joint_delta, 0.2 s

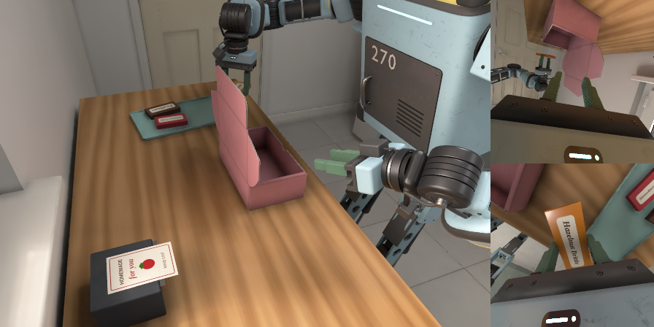R joints 74 55 -59 115 77 -102 3, 416 -283 998, 1 0 -100, 78 -63 1, 54. L joints 17 36 6 127 91 -72 140, 395 198 1059, 35 -86 -36, 93 37 2, 39. Torso joints 494. Base. Camera 727 626 1434, -28 -75 -60, -94 35 1

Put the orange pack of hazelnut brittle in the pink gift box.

R511441477522490486436498 L501501500500500499501500 B500500500
